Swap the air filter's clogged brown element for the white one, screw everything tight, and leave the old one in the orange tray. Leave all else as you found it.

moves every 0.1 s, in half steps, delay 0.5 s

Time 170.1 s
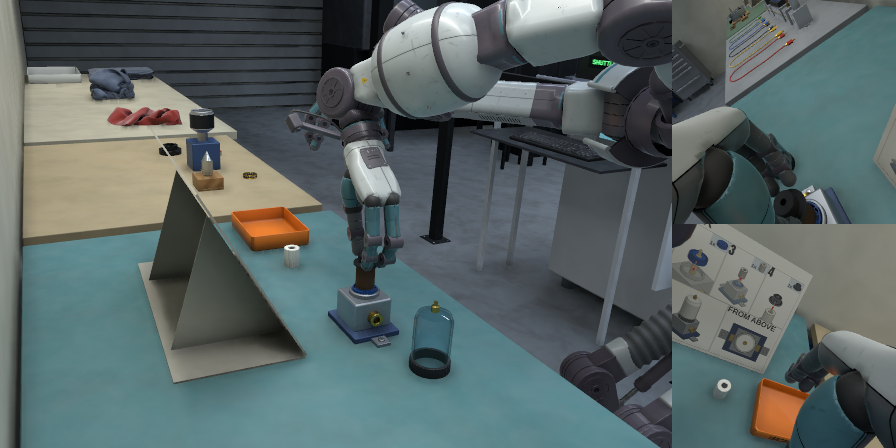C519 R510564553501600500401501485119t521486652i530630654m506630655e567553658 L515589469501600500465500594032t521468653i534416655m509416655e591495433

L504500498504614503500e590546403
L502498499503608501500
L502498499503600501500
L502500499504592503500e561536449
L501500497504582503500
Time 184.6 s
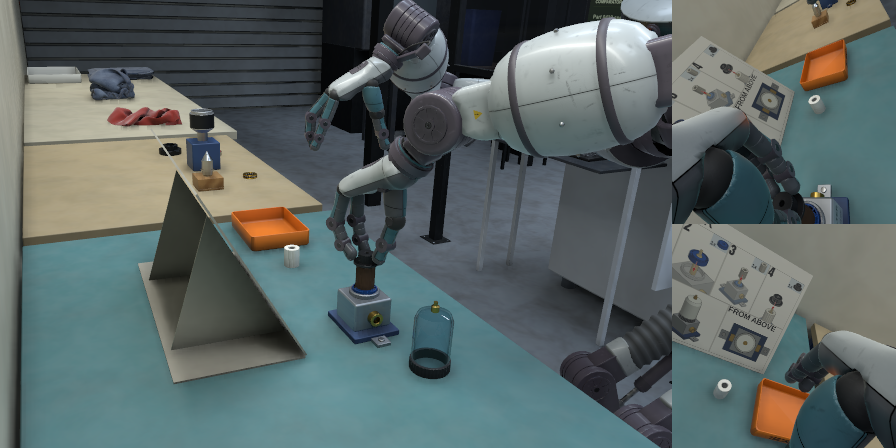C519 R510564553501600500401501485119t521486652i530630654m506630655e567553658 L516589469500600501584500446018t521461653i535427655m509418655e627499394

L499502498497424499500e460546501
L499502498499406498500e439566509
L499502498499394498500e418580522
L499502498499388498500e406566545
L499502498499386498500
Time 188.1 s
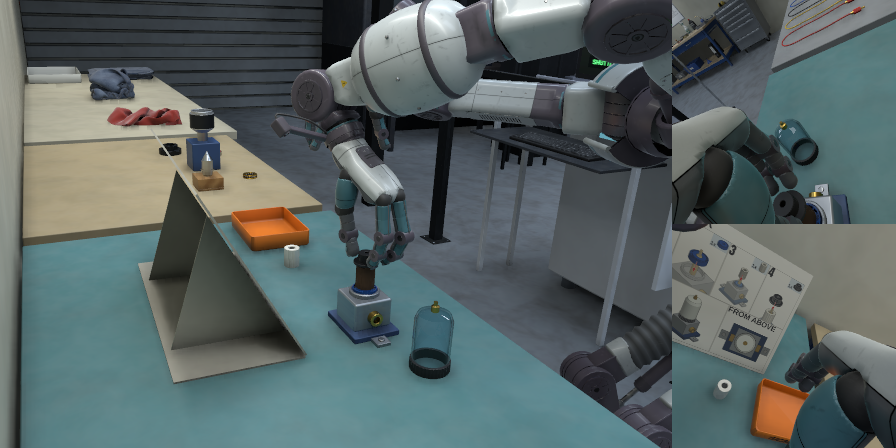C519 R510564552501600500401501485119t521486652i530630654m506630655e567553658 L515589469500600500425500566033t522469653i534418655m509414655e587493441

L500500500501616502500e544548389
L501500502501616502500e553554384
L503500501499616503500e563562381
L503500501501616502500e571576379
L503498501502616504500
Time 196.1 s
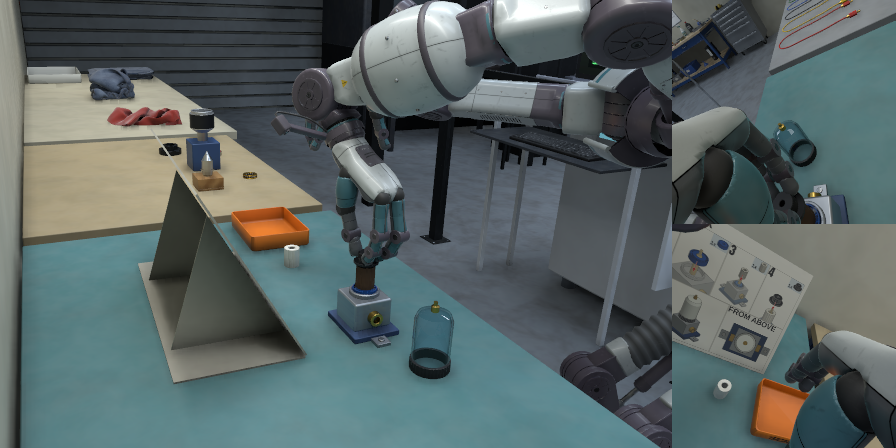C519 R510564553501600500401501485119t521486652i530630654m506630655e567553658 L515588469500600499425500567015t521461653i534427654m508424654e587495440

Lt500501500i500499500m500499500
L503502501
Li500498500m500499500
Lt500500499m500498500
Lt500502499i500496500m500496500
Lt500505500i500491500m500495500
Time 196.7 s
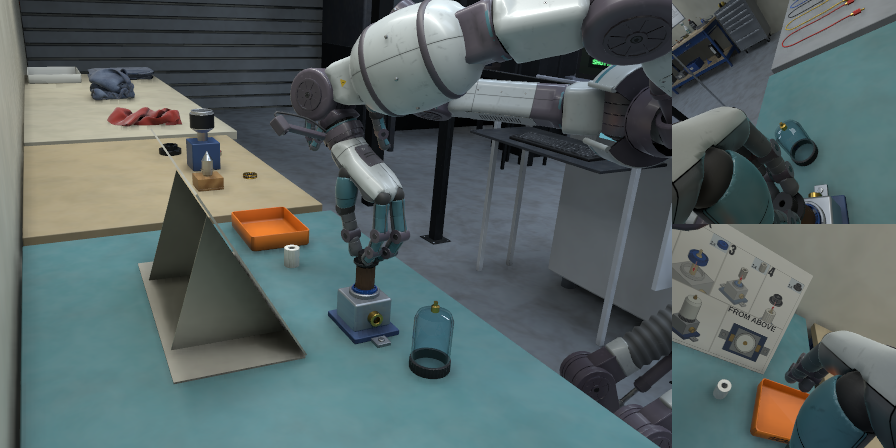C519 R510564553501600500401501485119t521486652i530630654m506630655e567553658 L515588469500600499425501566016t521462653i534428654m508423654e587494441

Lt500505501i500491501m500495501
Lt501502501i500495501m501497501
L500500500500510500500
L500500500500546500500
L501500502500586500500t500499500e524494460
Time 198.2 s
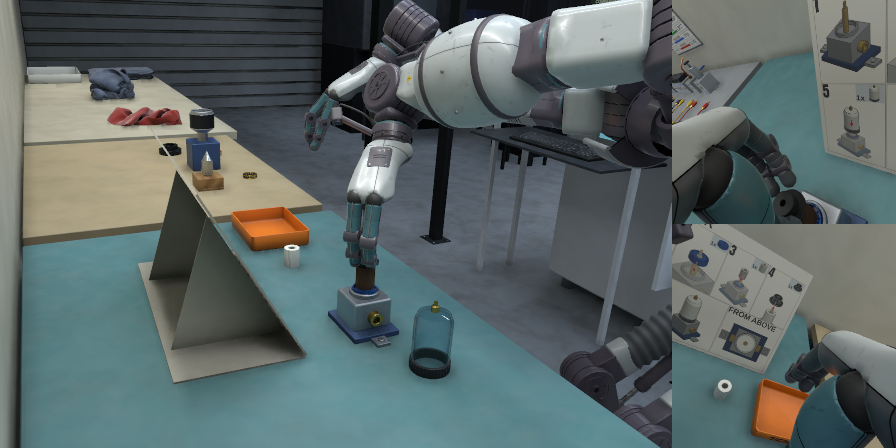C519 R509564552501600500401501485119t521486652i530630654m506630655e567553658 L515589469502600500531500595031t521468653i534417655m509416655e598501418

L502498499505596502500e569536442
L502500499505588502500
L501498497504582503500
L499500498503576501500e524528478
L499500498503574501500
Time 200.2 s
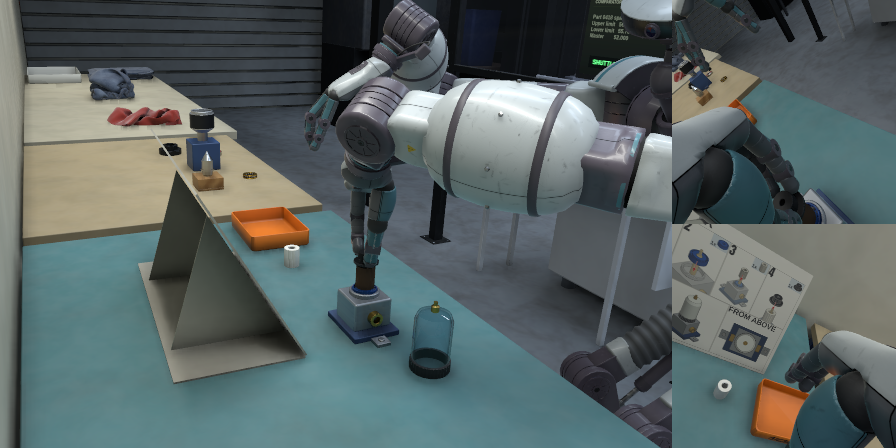C519 R510564552501600500401501485119t521486652i530630654m506630655e567553658 L516588469500600500511500401020t522462653i534425656m509417654e613538391

L499500503501426502500t501487496i498509497m500505498
L498500501501426502500t501484495i498510497e522462495
L498500501501426502500t501483495i498511497m500506498
L498500501500426500500e495502503
L497502499500422500500i498511496e480536504
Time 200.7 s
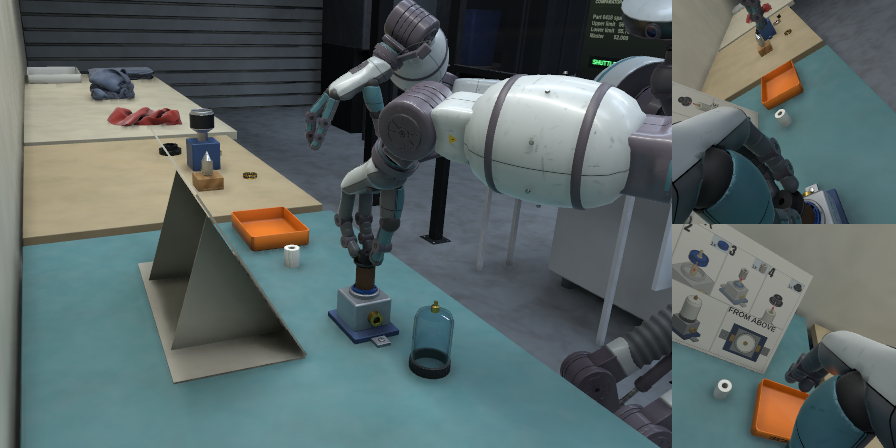C519 R510564552501600500401501485119t521486652i530630654m506630655e567553658 L516588469500600500561499421017t522460653i534424655m509421654e622533385

L497502499500416500500
L497502499498408501500
L497502499497400499500
L497502499497394499500
L496502497499390498500e412478573
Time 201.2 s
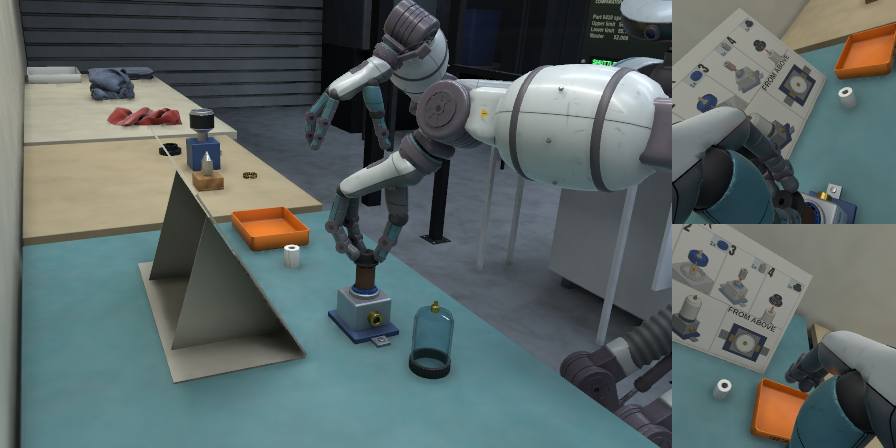C519 R510564553501600500401500485119t521486652i530630654m506630655e567554658 L516588470500600500596500473016t522460653i534424655m509421654e627527384

L498502496499388498500
L499502498498388496500e414456593
L499504498498388496500e425416605
L499500498497388495500e438394611
L501500497497388495500e447414607
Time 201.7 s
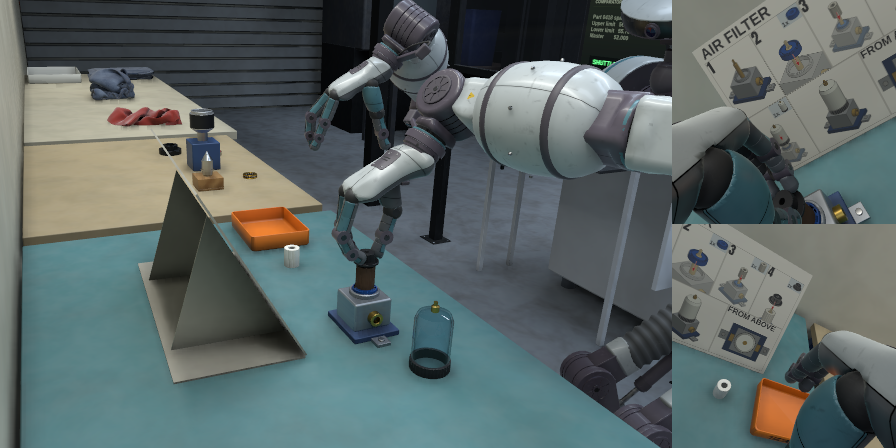C519 R510564553501600500401501485119t521486652i530630654m506630655e567553658 L516588470499600501585500553016t522460653i534424655m509422653e614528392

L500500496498388496500e453436601
L500498496498402496500e466462576
L501498497499426498500
L504498498501448497500e483492532
L504500498501456497500e491474534
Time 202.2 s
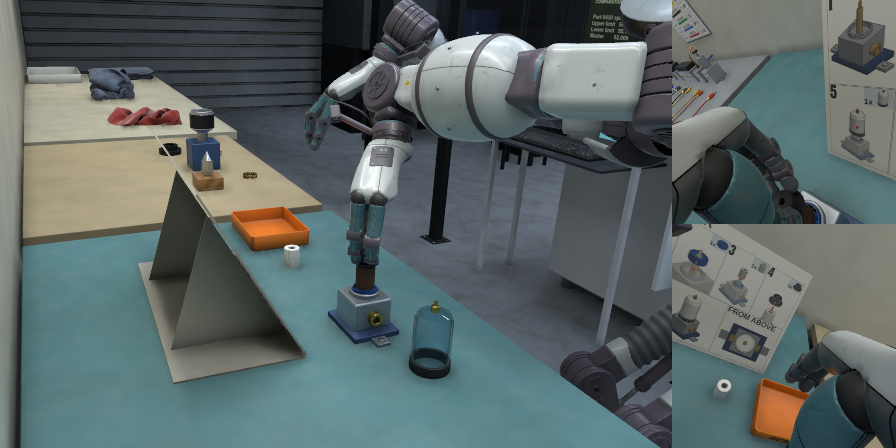C519 R510564553501600500401501485119t521486652i530630654m506630655e567553658 L515588469499600501505499600016t523460653i534424655m509422653e596514413

L503500501501458497500e498438558
L503498501501464497500e504422571
L503492501500480500500
L504490498t499482494i499508497m500504498
L503496496502500499500
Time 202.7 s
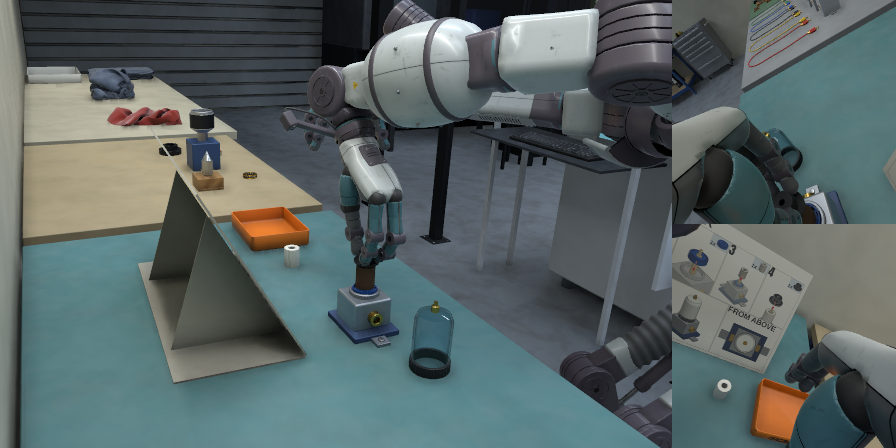C519 R509564553501600500401501485119t521486652i530630654m506630655e567553658 L515588469499600500443500582016t522460653i534426654m509422653e588506429

hold
hold
L503500501
hold
hold
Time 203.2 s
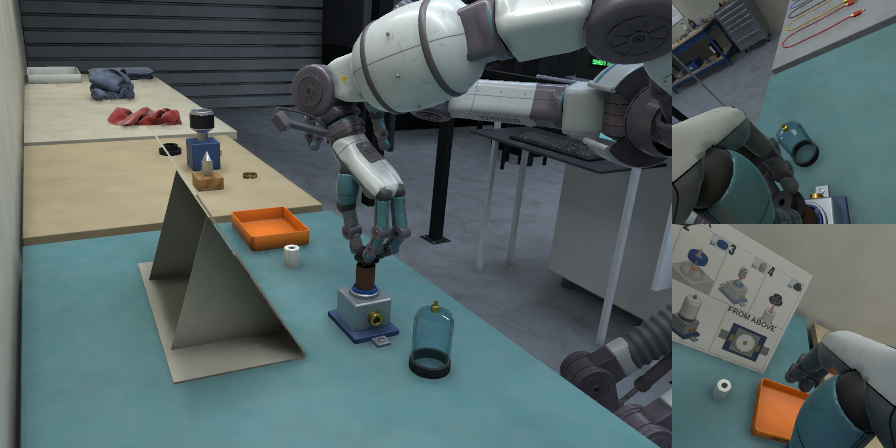C519 R510564553501600500401501485119t521486652i530630654m506630655e567553658 L515587469499600499425500566016t521460653i534427654m509422654e588494440

Ri501500500m501500500
Ri503500500m502500500 Lt502483495i498507498m499507497
Ri503500500m503500500
hold
hold
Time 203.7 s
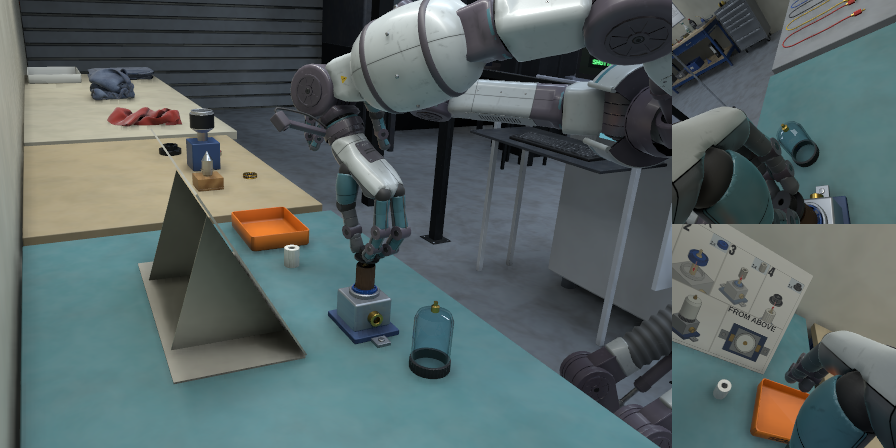C519 R509564553501600500401501485119t521486652i530630654m506630655e567553658 L515587469500600499425500566015t520460653i534427654m509421654e588494440

hold
hold
R503502471t500501500i501496501m500499500 L503470496502508499500
R505504438t500504501i501493501m500495500 L500440491502516499500e521468497
R508506402t500507501i500491500m500492500e455494426 L488418466500522500500e529460491
R508506386501500502500t500509501i500490500m500490500e452490412 L477420437500524500500e529470482
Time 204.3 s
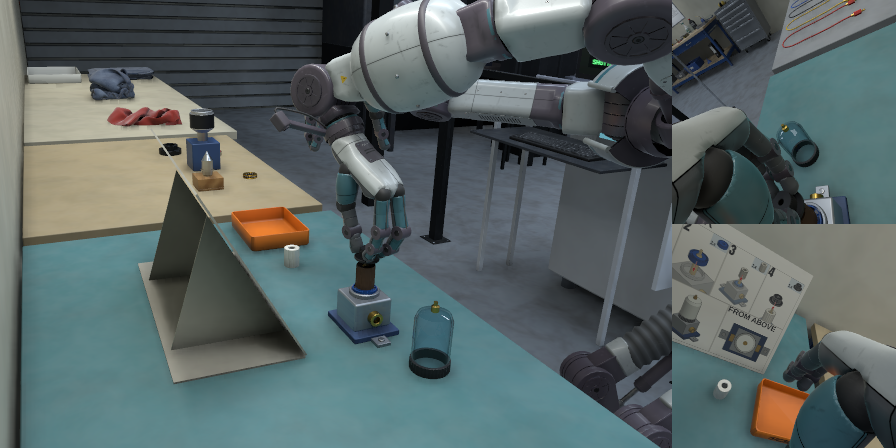C519 R509564553501600500401501485119t521486652i533629654m509630655e567553658 L515587469500600499425500566015t521460653i534426654m508421654e588494440

R506506378t500510500i500490500m500490500e451490402 L465426412500524500500e530480468
R505508376t500510500i500490500m500490500e454494395 L466436400500526500500e527504449
R505506376t500510500i500490500m500490500e459492392 L466442391500526500500
R508508377t500511500i500490500m500489500e465494394 L471448388500526500500
R508508377t500511500i500490500m500489500e469494389 L476448385499526503500e531514440
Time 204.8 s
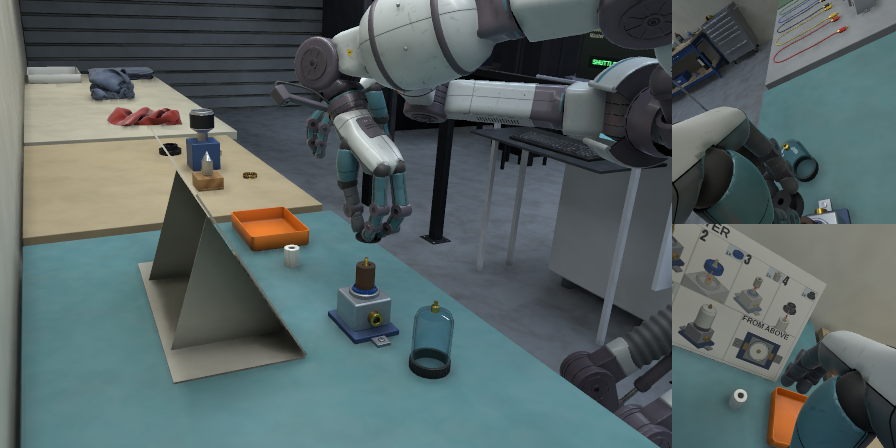C519 R511565540501600500401501485109t522492653i534620655m509624654e562553650 L514575464500600499432500573015t521459653i534426654m508421654e591489439

R507510380t500511500i500489500m500489500e476494390 L483454391499526503500e533520436
R506514378t500511500i500490500m500490500e482496391 L489462406499522503500
R506520378t500510500i500495500m500494500e487498393 L494470430498516501500
R507526384t500502500i500497500m500495500e492496393 L496482463
R507528391t500502500m500495500e497474411 L499496489498504501500
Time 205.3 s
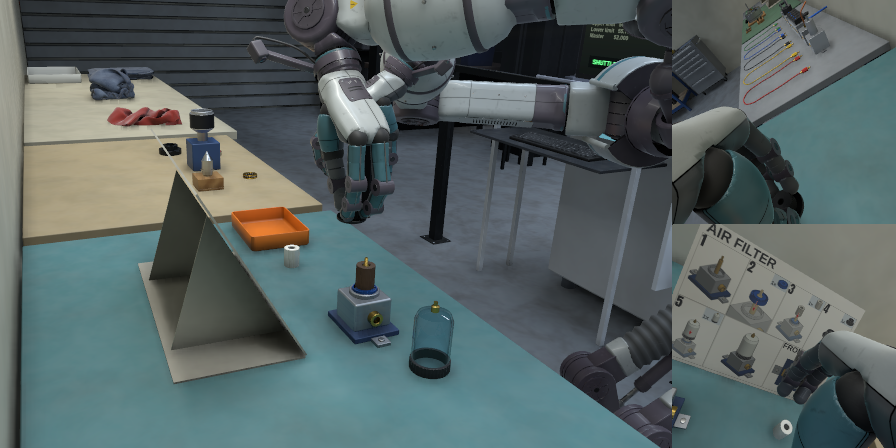C519 R512567509501600500401501485075t522509653i534603655m509607654e552551623 L506559438501600500450500586015t521459653i534426654m508421654e598488429

R504534416t500499500m501500500e499476436
R502532444t500506499i500497499m500498499e501492461
R502524474t500501500i500499500m500499500
Rt500501500m500499500 Lt503484495
R498502501t500506500i500497500m500497500
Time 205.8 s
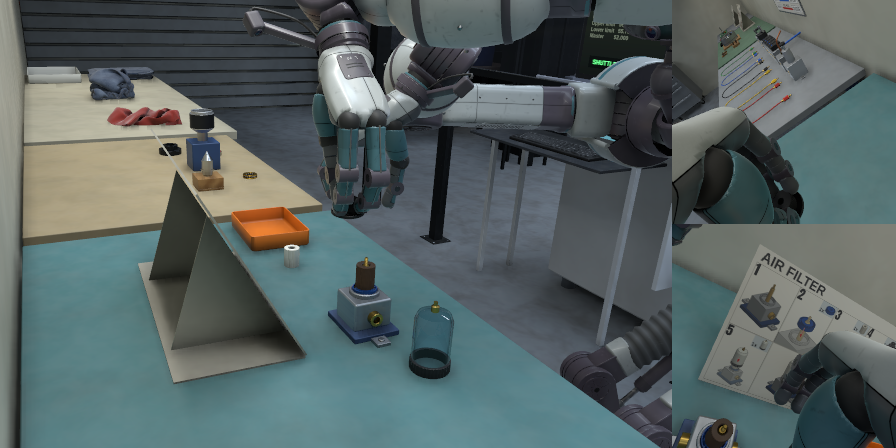C519 R515571479501600501401501485051t522521653i534592655m509594655e548549595 L504551421501600500462500592015t521459653i534426654m508421654e604490419

Rt500501500i500501500m500499500
hold
R501514502i500502500m500501500
R505536504
R504558507
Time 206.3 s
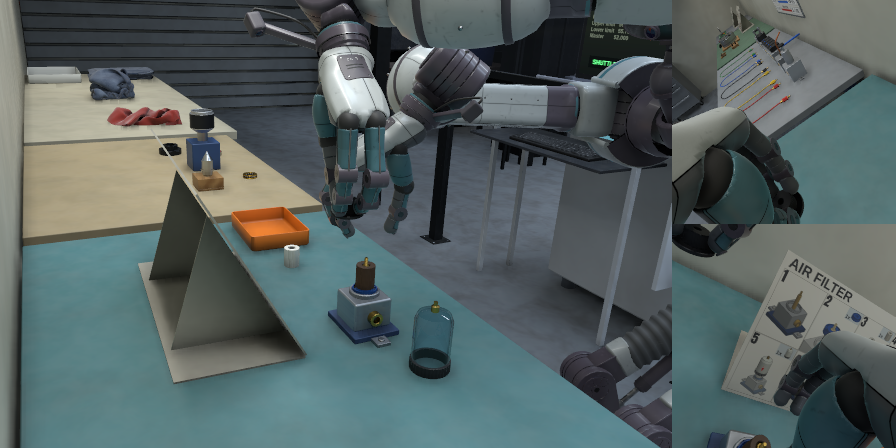C519 R515577469500600500401500485047t522524653i534590655m509592654e548547585 L504552421500600500462500593015t521459653i534426654m508421653e605489419

R503566505e500532512
R499564503t500503500i500497500m500497500
R500556500t500505500i500496500m500496500
R502542499i500496500m500496500
R500522500t500504500i500496500m500496500 L500498500
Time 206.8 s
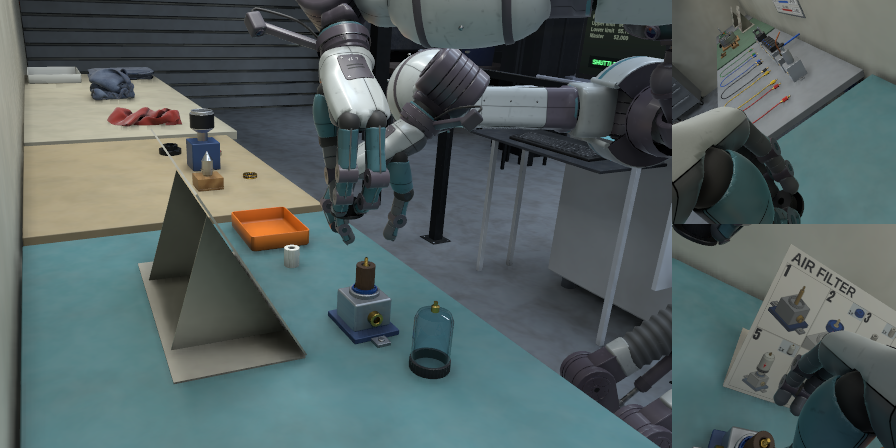C519 R516581469500600500401500485046t521525653i534591654m509591654e548549586 L504552421500600500462500593015t522459653i534426654m508421653e605489419

Rt500503500i500496500m500496500
Rt500503500i500496500m500496500 Lt501485495i498509497m500507497
Rt500503500i500496500m500496500
Rt500504500i500496500m500496500
Rt500504500i500496500m500496500
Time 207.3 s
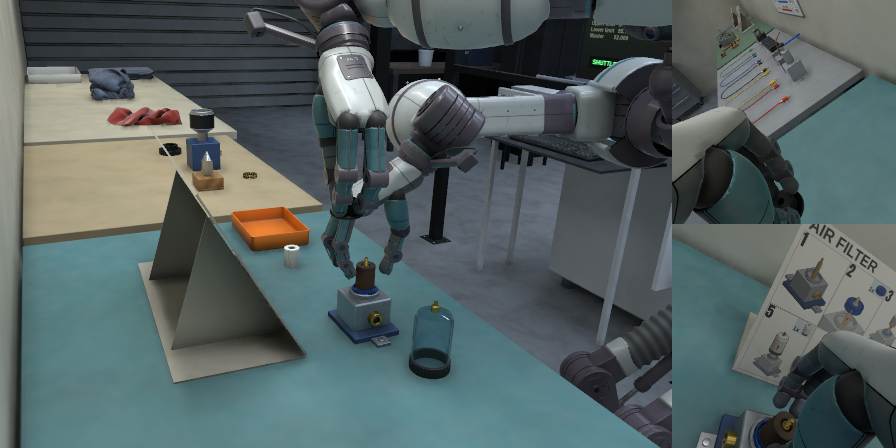C519 R516595469500600500401500485037t522529653i534587654m509587654e548557588 L504552421500600500462500593015t522459653i534426654m508421653e605490419

Rt500504500i500496500m500496500
Rt499499500i500495500m500501500
Rt500502500i500499500m500499500
Rt500508498i499498499m500497499
R502496499t501509498m500496499
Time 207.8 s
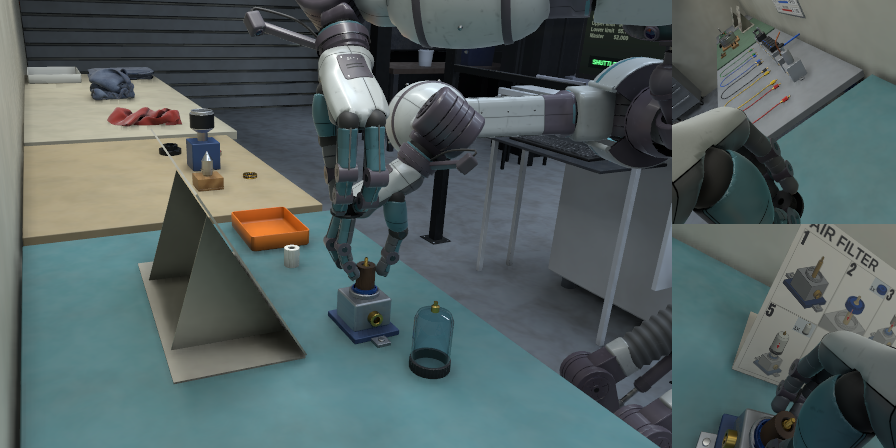C519 R516595470500600500401500485026t522534653i534580654m509580654e548558588 L504551421500600500462500593015t521459653i533426654m508421653e605490419

R501472502t501509498i499497499
R500444500i500496499m500495498e499468498
R501418502t501509498i500495499e499452494
R497410506e499448498
R483430536t501510497i499495498m499494498e499462528
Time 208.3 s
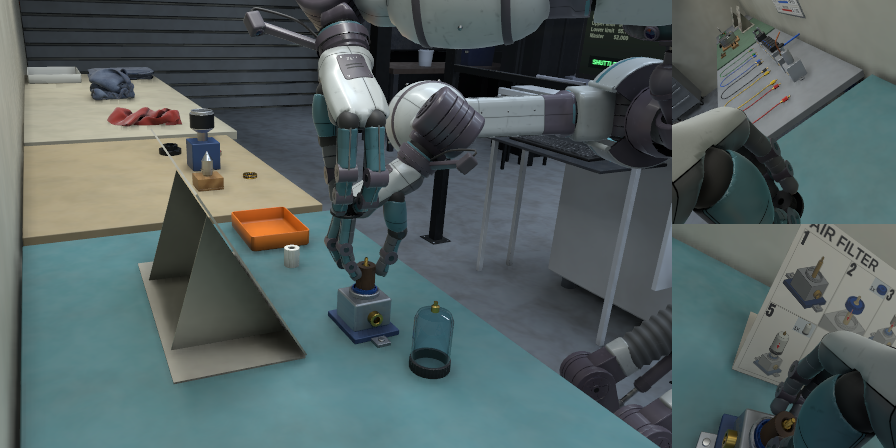C519 R516595470500600500401500485022t522536653i533578655m509579655e548557588 L504552421500600500462500593015t521459652i533426654m508421653e605490419

R465454569e500480562
R452482599t501511497e502498588
R447496611i499495499e506506599
R446504614e511510603
R445506612t501512497i499494499m500494498e514514597
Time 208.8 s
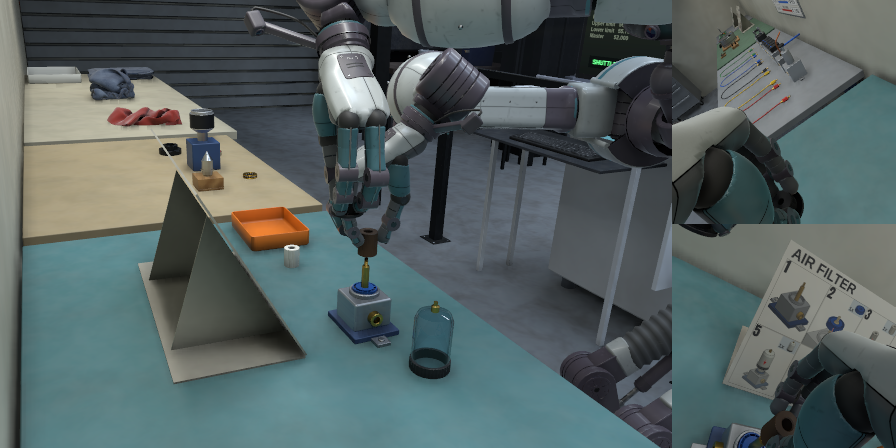C519 R515579470500600500401500485021t522537653i534578655m509579654e548550587 L504551421500600500462500593015t521459652i533426654m508421653e605489419

R445510612t501513497i499493498m500493498e519514597
R445514612e522514595
R445520612e525516587
R447520611e527516583
R446520609e529518578
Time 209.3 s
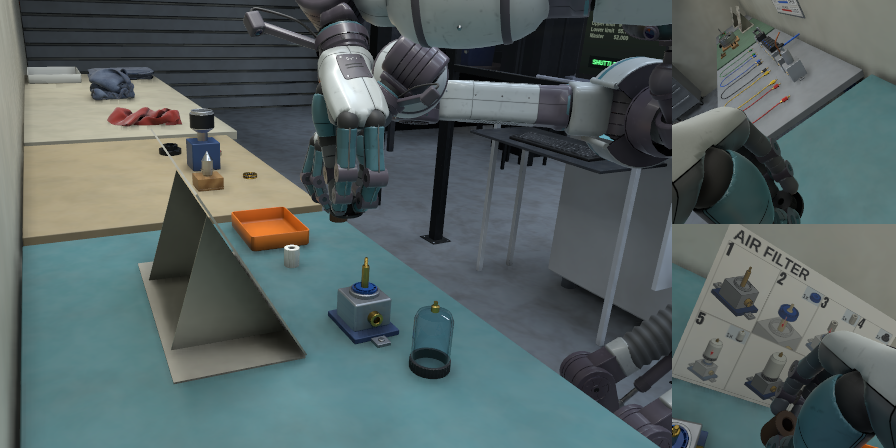C519 R503576495500600500401500485021t522537653i534578654m508579654e549548607 L504552421500600500462500593015t521459652i533426654m508421653e605490419

R447526611e531518577
R446528609e533518573
R448530608e533514569
R449532607e532514562
R448536608e532516558
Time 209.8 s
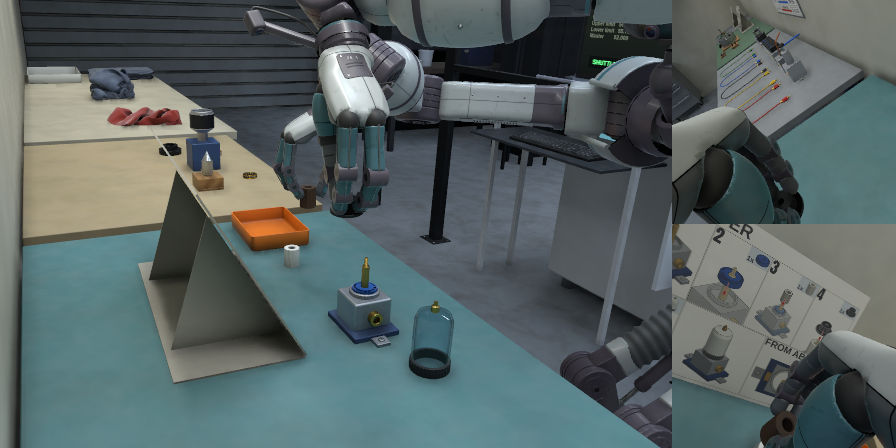C519 R491579520500600500401500485021t522537653i534577654m509578655e554552630 L504551421500600500462500593015t521459652i533426654m508421653e605489419

R448536606e534520554
R452540599e528516544 Lt500485496
R466548571
R481550540
R493534513
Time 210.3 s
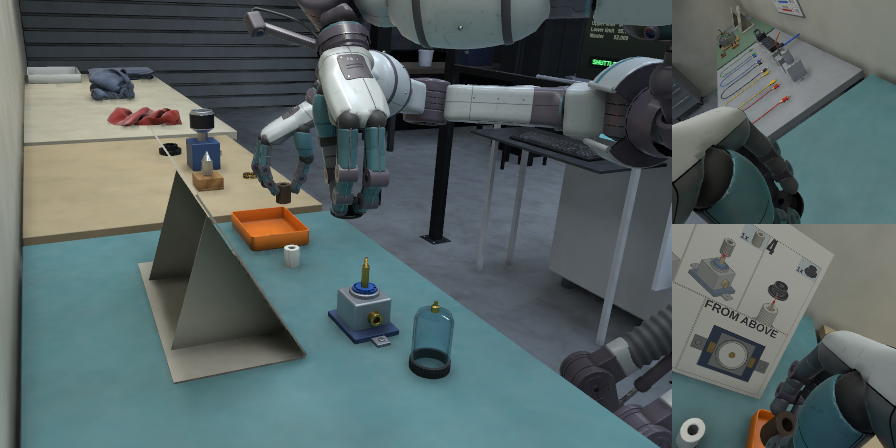C519 R476587550500600500401500485021t522537653i534577654m509578655e561556648 L504552421500600500462500593015t521459652i533426654m508421653e605490419

hold
Lt501487497i499507498m500506498
Lt501490497i499506498m500505498
R500500500
R510508497
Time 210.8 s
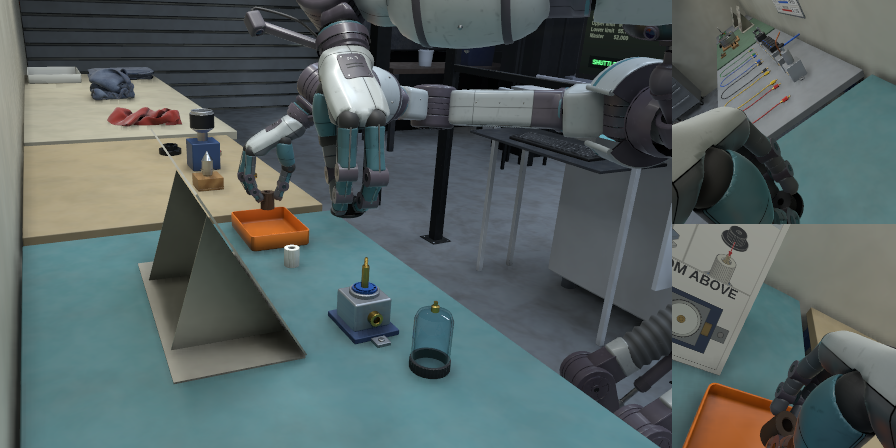C519 R467598568500600500401500485021t522537653i534577654m509578655e567561657 L504551421500600500462500593015t520460653i533426654m508421653e605490419

R528518489
R536534487
R528548489
R515550494e508518507 L500500500
R505540497e504510503
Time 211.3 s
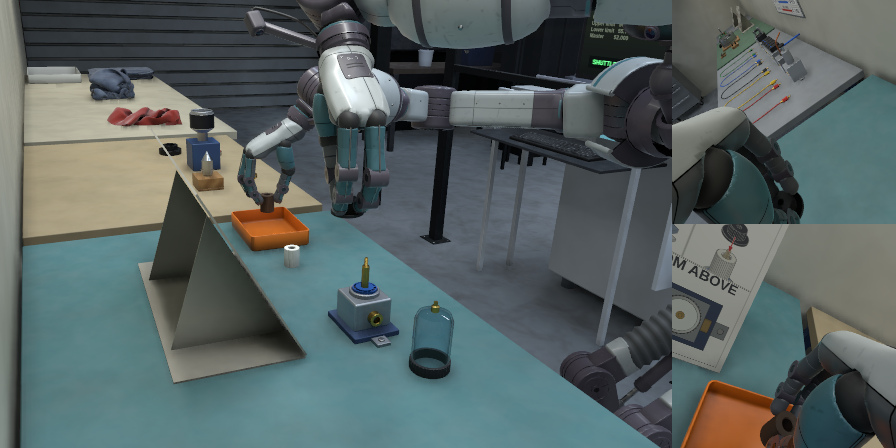C519 R467599568500600500401500485021t522537653i534577654m509578655e568562658 L504551421500600500462500593016t520460653i533426654m509421653e605490419

R501528497
R499520498
R500514500
hold
hold
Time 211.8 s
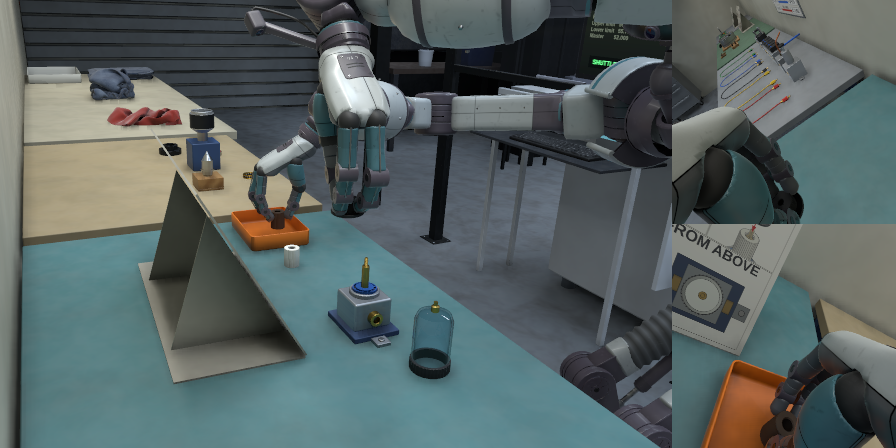C519 R473608566500600500401500485021t522537653i534577654m509578655e570566660 L504551421500600500462500593016t520460653i533426654m509421653e605490419

hold
Rt500510498i499496499m500495498
Rt500503499i500499499m500498499
Rt500499500i500501500m500501500
hold
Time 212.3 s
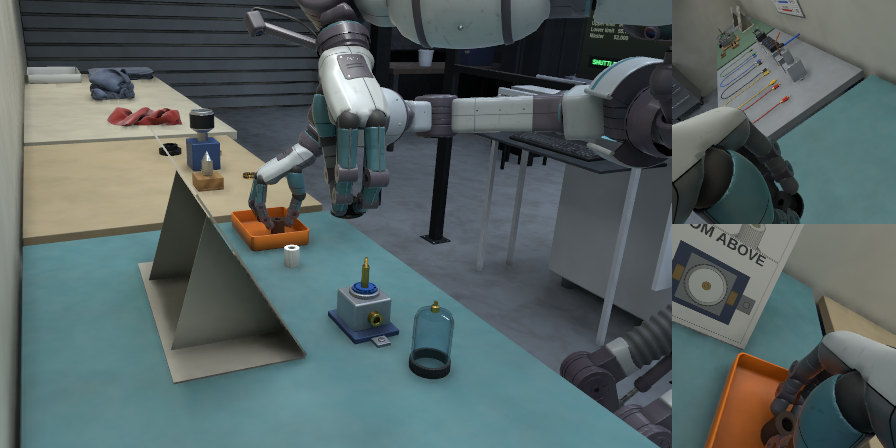C519 R473612566500600500401500485021t522537653i534577654m509578654e570567660 L504552421500600500462500593016t520460653i533426654m509421653e605490419

Ri500501500m500501500
Rt500499500i500501500m500501500
R500500500t500497500i500503500m500503500
Rt500493500i500508500m500508500
Rt500490500i500511500m500510500
Rt500493500m500508500
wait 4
R500494500
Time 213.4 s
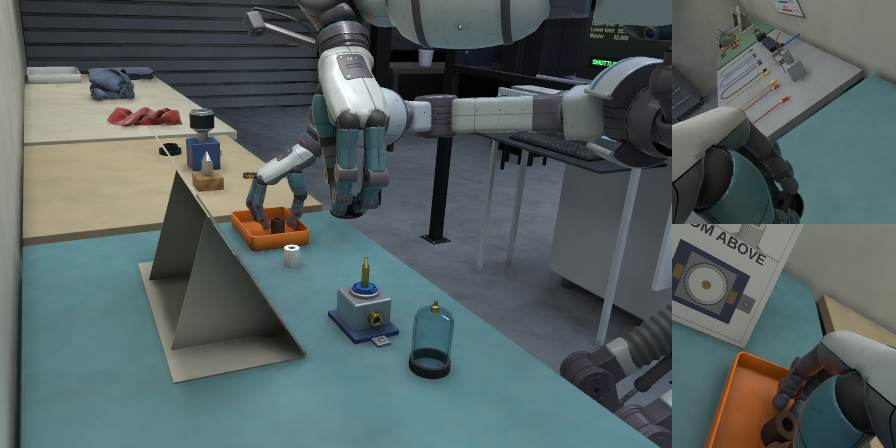C519 R473612566500600500401500485039t522528653i534587654m509587654e570567660 L504552421500600500462500593016t520460653i533426654m509421653e605490419

R500472500
R499444498t500499500i500502500m500501500
R502420495t500498500m500502500e491464496
R506414485e488462491 Lt502489497
R514434451e478472473
R525460413e466484450
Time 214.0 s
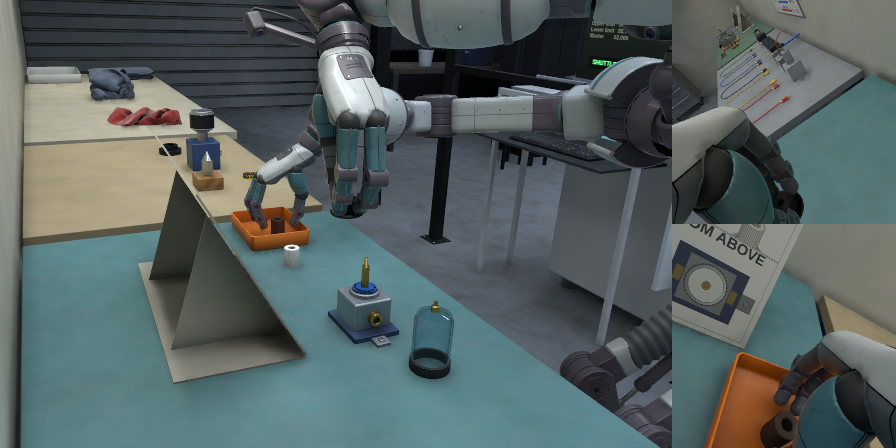C519 R473612566500600500401500485046t521525653i534591654m509591655e570567660 L504552421500600500462500593016t520460653i533426654m509421653e605490419

R530486388e460494435
R531498381e459498429
R532512382e460502426
R532520391e466508430 Lt502488497
R525530420
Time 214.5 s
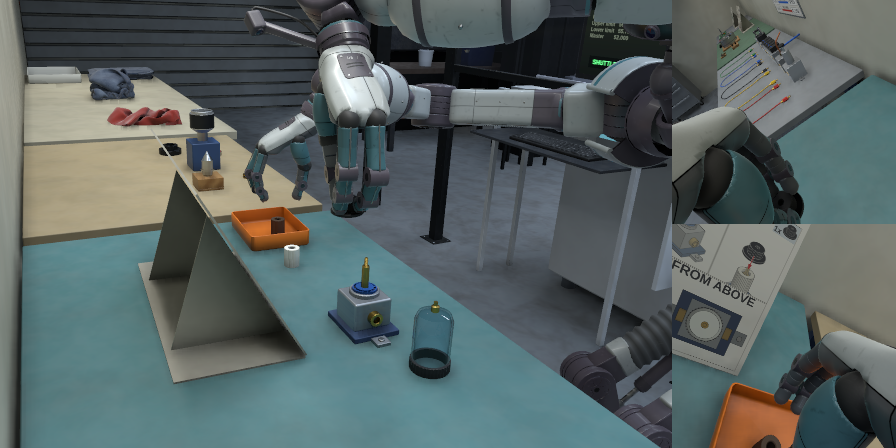C519 R475594560500600500401500485049t521523653i534593654m509593655e568560658 L504551421500600500462500593016t521460653i533426654m508422653e605489419

R514536451 Lt502487497i499507498m500506498
R506530481
Lt501487496
Li498508497m500506497
Lt501486496
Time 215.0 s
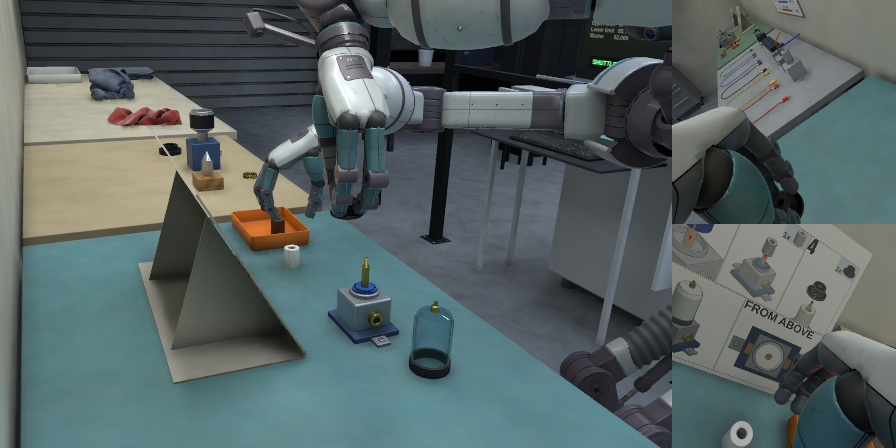C519 R483595532500600500401500485050t521523653i534593654m509593655e558560640 L504552421500600500462500593016t521460653i533426654m509422653e605490419

R502500499
hold
R500506500
R497526499
R497550499t500502500i500499500m500498500
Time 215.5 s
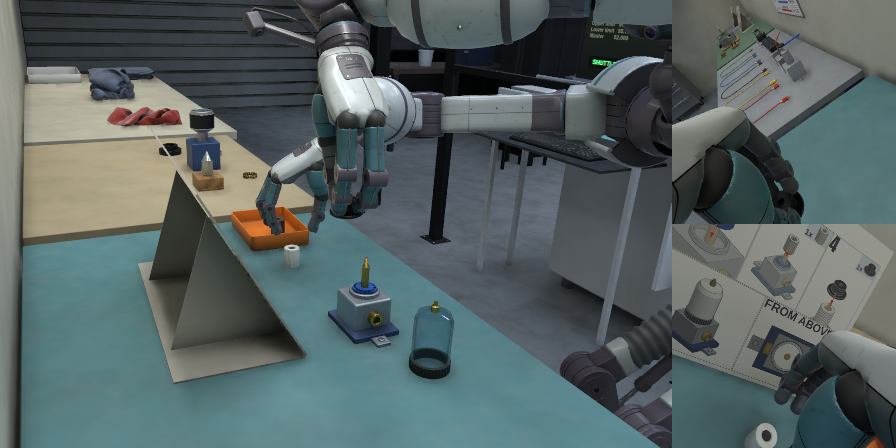C519 R484600528500600500401500485050t521523653i534593654m509593655e557563636 L504552421500600500462500593016t522460653i533426654m509422653e605489419

R496564497t500505500i500496500m500495500e504528498
R495558498t500505500e504520503
R497536499t500504500i500496500m500495500e502514499
Rt500504500i500496500m500495500e501506502
R500500500i500496500m500495500
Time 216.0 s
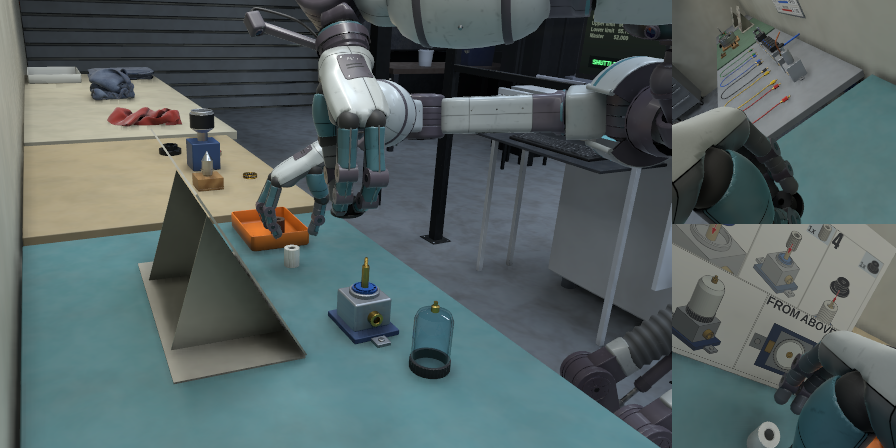C519 R484601528500600500401500485050t521523653i534593654m509593655e557564636 L504552421500600500462500593016t521460653i533426654m509422653e605489419

Rt500504500i500496500m500495500
Rt500504500i500496500m500495500
Rt500504500i500496500m500495500
Rt500504500i500496500m500495500
Rt500504500i500496500m500495500
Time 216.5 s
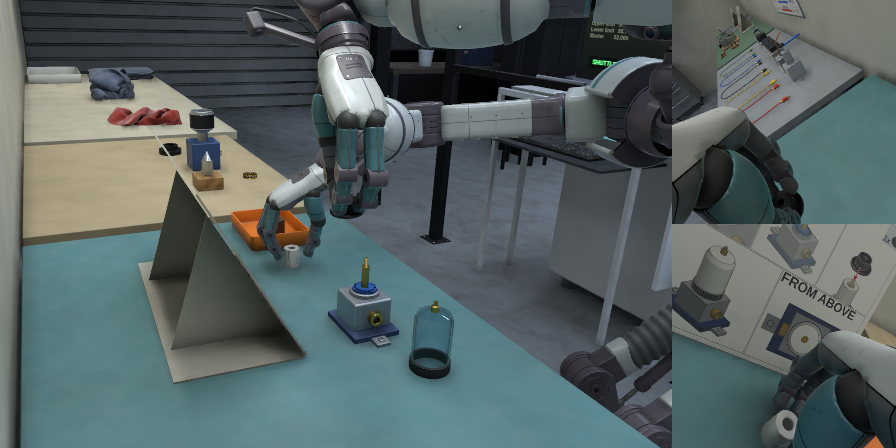C519 R484612527500600500401500485036t522530653i534586654m509585655e558569636 L504552421500600500462500593016t521460653i533426654m509422653e605489419

Rt499499500i500496501m501500500
R500502500i500496500
Ri500495500
Rt500503499i500499499m500498499
Rt501509498i499498499m499496498
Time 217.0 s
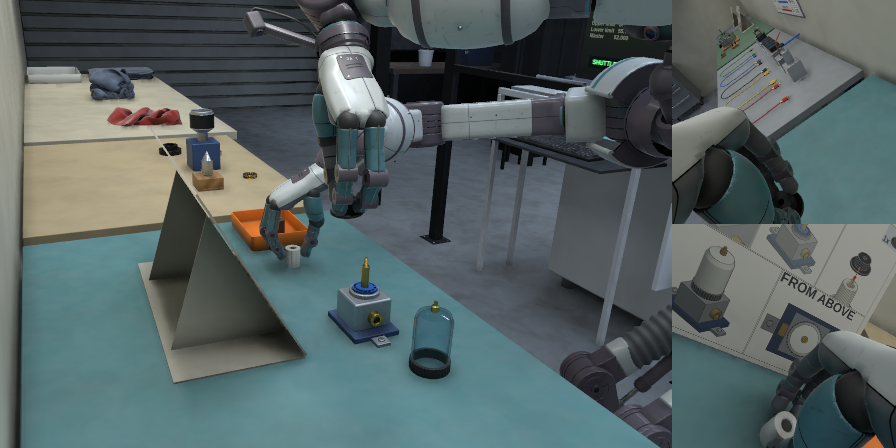C519 R483612527500600500401500485025t522534653i534580654m509579655e558568636 L504552421500600500462500593016t521460653i533426654m509422653e605490419

R500484500t501513498i499496499m499494498
R502454499t501512498i499495499
R508428486i499494498 Lt500486496m500505498
R519416464t501509498i499494498e484458475
R533420439t501510497m500494498
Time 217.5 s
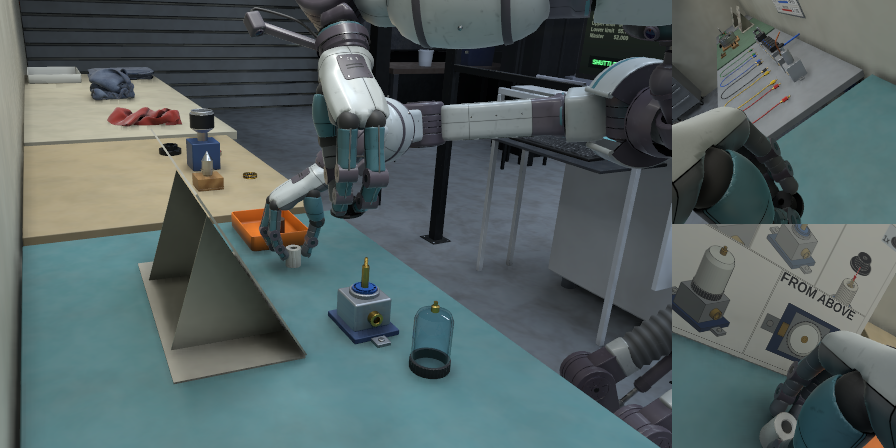C519 R483613527500600500401500485024t521533653i534576655m509578655e558569636 L504552421500600500462500593016t521460653i533426654m509422653e605490419

R544426419m500495498
R553436405
R553440401e475462420
R555444400
R555448397m500495498
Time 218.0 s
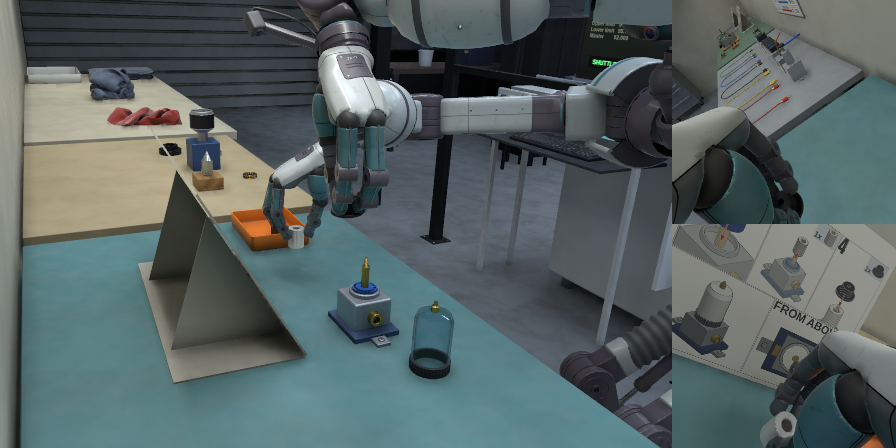C519 R486599523500600500401500485021t522535653i534576654m509578655e556564634 L504551421500600500462500593016t521460653i533426654m509421653e605490419

R558456393t500510498e483472402
R558462393e487470402
R557472396t500511497e492472406
R555478400
R544496419t501512497m500494498
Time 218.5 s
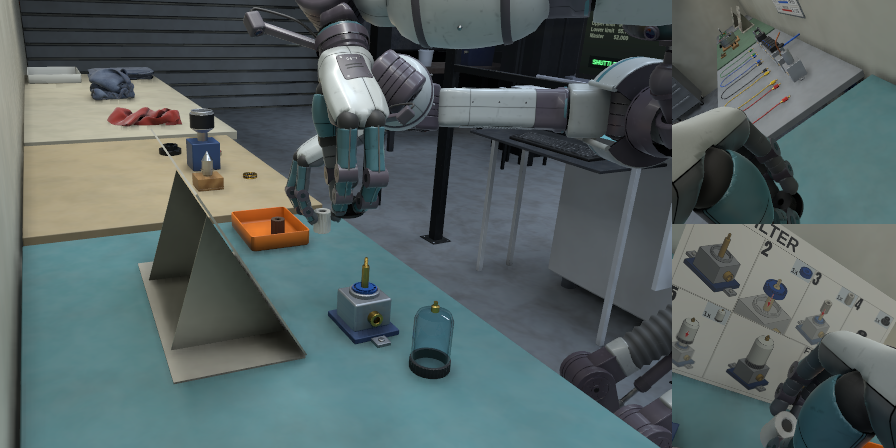C519 R499583500500600500401500485021t522535653i534576654m509578654e550555616 L504552421500600500462500593016t521460653i533426654m509421653e605489419

R527520449t501510498m500495498
R511530478
Ri499495499
R500504500
hold
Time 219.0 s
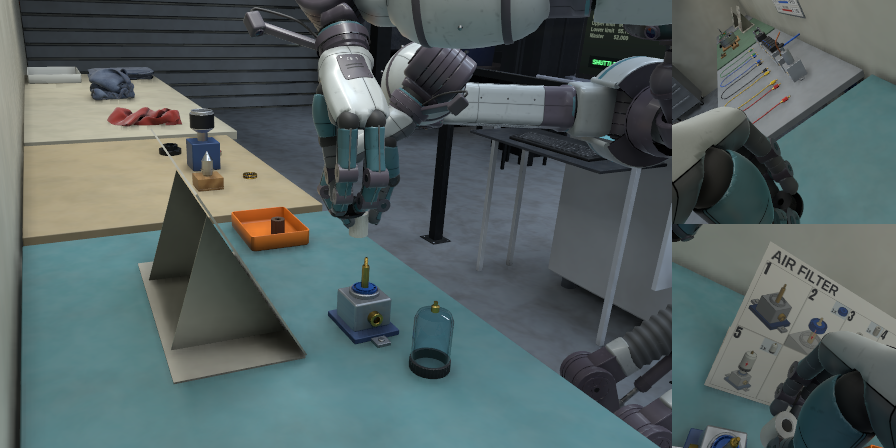C519 R513575474500600500401500485021t521535653i534576654m509578654e548548592 L504552421500600500462500593016t521460653i533426654m509421653e605489419

hold
R500512500
R499524498
R500532500e500514504
R500528500e500508504
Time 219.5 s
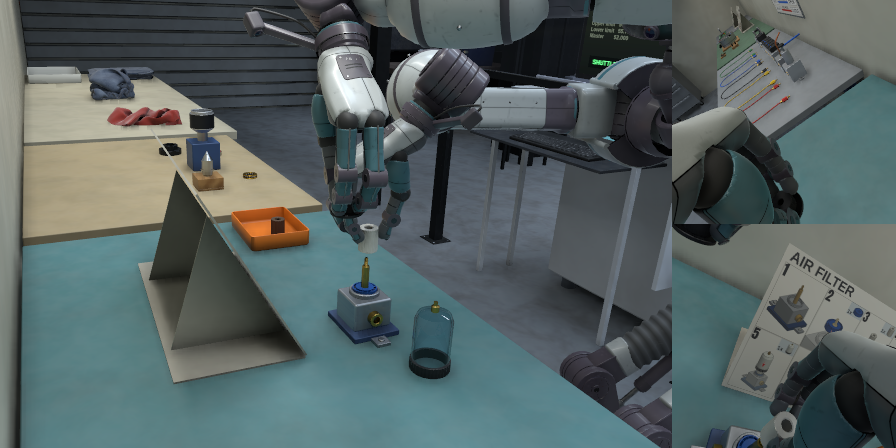C519 R516579470500600500401500485022t521535653i534576655m509578654e548550586 L504552421500600500462500593016t521460653i533426654m509421653e605489419

R501530502
R500532500
R500538500
R500542500
R501536502t501512497i499494498m499494498
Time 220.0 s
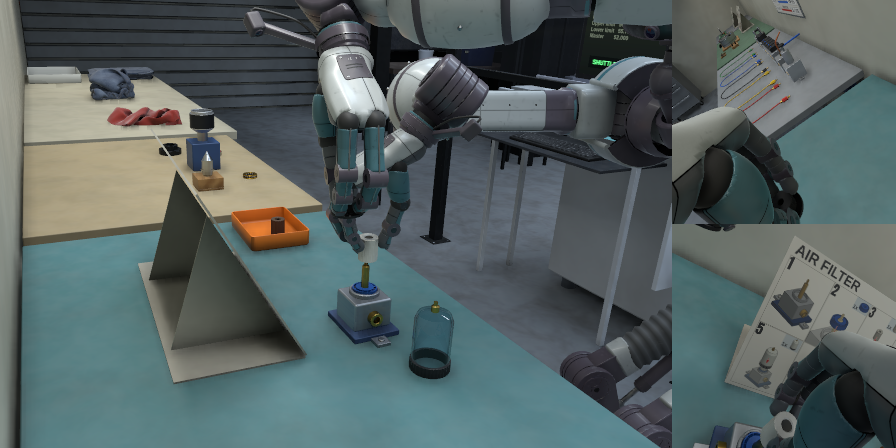C519 R516583469500600500401500485022t521535653i534576655m509578654e548552586 L504552421500600500462500593016t521460653i533426654m509421653e605489419

R503526501t501513497i499493498m499493498
R502512499t501512497i499494498m500494498
Rt500510498
Rt500511498
Rt501513497i499493498m499493497
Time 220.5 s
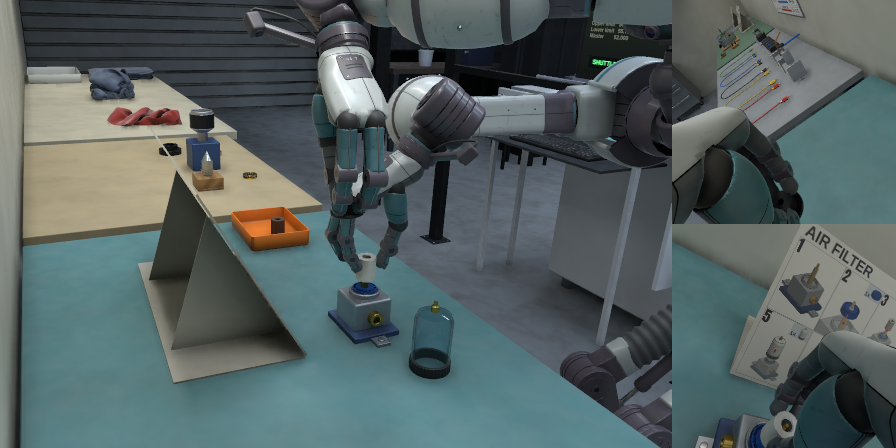C519 R516593469500600500401500485021t521535653i534576655m509578654e548557587 L504552421500600500462500593016t521460653i533426654m509421653e605489419

hold
Rt501507499i499496499m500496499
Rt500499500i499500500m501500500
Ri500501500m501501500
Rt500499500
